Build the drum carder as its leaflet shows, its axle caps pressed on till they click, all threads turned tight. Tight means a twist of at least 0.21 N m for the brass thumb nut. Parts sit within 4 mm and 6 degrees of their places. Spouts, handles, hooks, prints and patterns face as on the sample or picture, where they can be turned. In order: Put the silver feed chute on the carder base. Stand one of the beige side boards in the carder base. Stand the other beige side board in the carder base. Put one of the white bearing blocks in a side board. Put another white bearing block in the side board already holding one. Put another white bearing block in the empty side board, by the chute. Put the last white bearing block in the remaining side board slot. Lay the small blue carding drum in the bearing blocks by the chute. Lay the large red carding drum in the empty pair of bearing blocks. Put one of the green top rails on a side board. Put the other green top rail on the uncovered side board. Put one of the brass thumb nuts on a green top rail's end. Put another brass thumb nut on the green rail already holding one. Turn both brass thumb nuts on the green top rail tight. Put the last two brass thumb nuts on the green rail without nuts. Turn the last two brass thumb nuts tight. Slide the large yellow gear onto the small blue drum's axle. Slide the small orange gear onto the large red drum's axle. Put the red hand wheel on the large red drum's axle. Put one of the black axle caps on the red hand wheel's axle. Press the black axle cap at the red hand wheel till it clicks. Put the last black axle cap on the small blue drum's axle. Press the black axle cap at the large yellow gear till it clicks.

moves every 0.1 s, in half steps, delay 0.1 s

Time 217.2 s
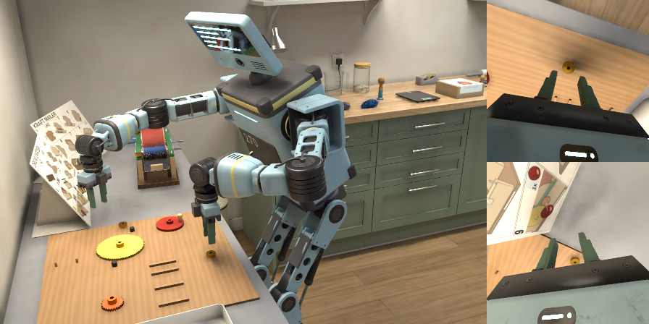C521 R366686635500600499550500586041e411621697 L468687572500600501534501406041e535622533

hold
hold
hold
hold
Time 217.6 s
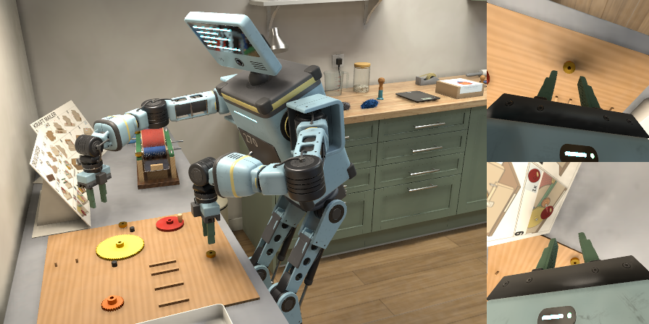C521 R366686634500600499550501586041e411621697 L468687572500600501534501406041e535622533

R526498483500490500500 L503518497
R554496466500478500500 L504536496
R572496454500468500500 L506540497500498500500
R580500450500464500500 L503530500
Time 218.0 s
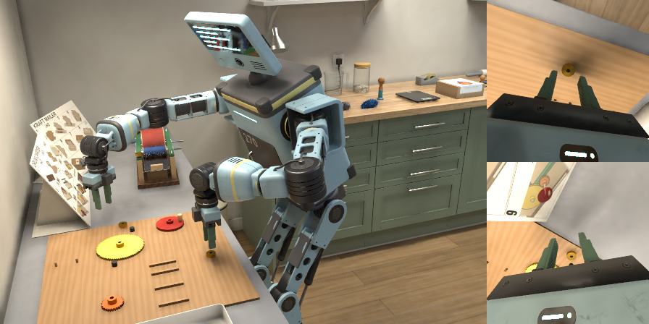C521 R376686628500600499538501593041e411620697 L469692571500600501535501406041e535624533

R574516452500464500500 L500518500
R561532462500468500500 L500508500
R538540476500478500500
R518538487500488500500 L500500500
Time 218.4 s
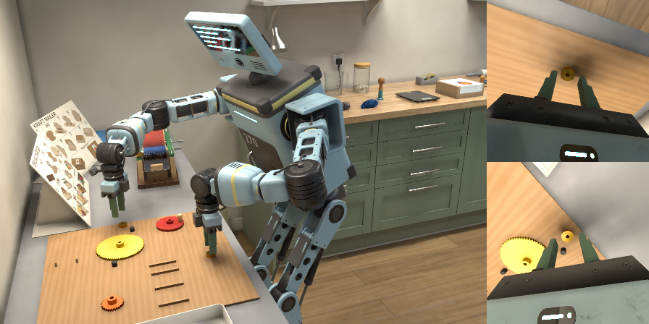C521 R389691620500600499516501599041e413623694 L469695571500600501535501406041e535625533

R506524497
R501510499
R500504500
hold
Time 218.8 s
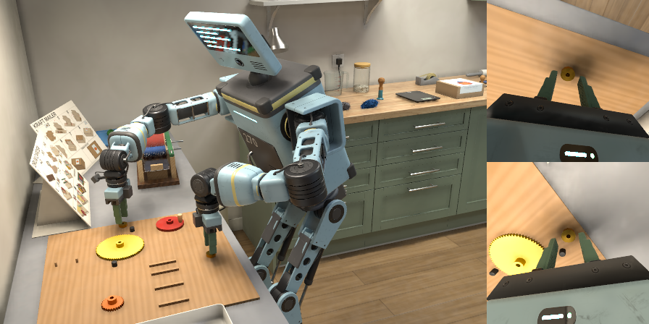C521 R390695620500600499514501599041e413625693 L469695571500600501535501406041e535625533

hold
hold
R500510500499498499500 L500512500500502500500
R500522500 L499524499
R500530503500498500500 L500530500
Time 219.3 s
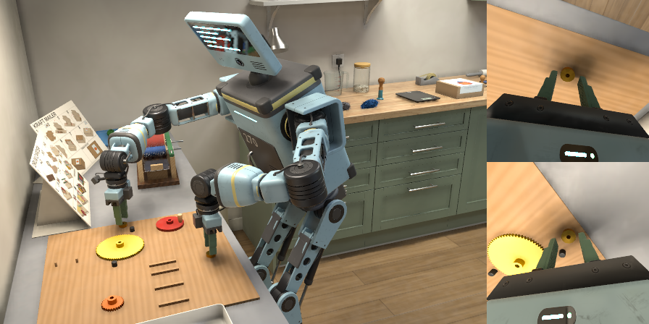C521 R390697620501600499513501599041e413626693 L469697571500600501534501406041e535626533

R500526500 L500526500
R500516500 L500516500
hold
hold
